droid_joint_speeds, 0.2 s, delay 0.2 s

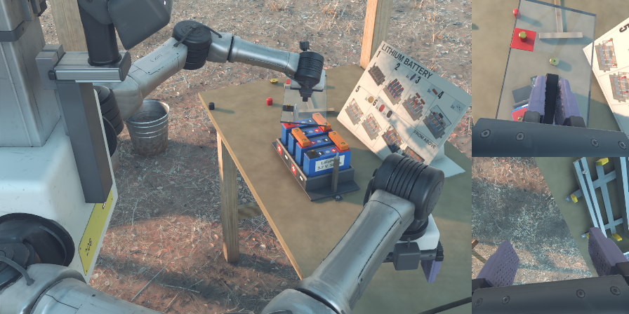R joints 100 31 -84 83 -83 97 -41, 597 -155 1218, 5 6 -100, 100 6 5, 94. L joints 97 68 -114 71 -127 78 96, 527 718 1063, 4 70 -72, 99 -10 -5, 16. Torso joints 402. Base. Camera 396 -727 1843, -5 81 -58, 100 4 -3

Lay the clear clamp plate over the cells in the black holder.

[0.00, 0.00, 0.00, 0.00, 0.00, 0.00, 0.00, 0.00, -0.13, -0.39, 0.05, -0.18, 0.32, 0.52, 0.80, 1.00, -0.001, 0.000, 0.000, 0.00]
